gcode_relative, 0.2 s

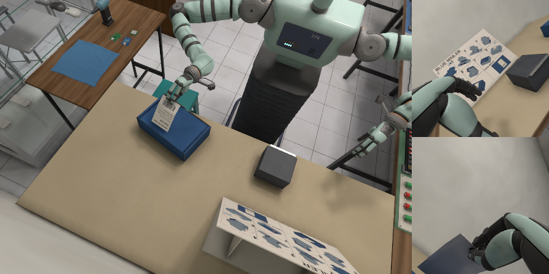R 575 -356 174, 82 -21 -53, 51 -14 85, 0, tips 13 32 103, 19 41 105, 4 42 105. L 459 298 172, 20 -23 -95, -93 25 -26, 75, tips 13 5 105, 18 -83 105, 3 -83 105. Base. Camera 1036 -100 905, -46 -11 -88, -39 92 9

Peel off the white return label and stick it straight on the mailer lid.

T1 G91 G1 X3.9 Y0.0 Z-2.9 A0.3 B0.0 C-2.6 S0.0
T2 G91 G1 X0.0 Y0.0 Z0.0 A0.0 B0.0 C0.0 S74.5
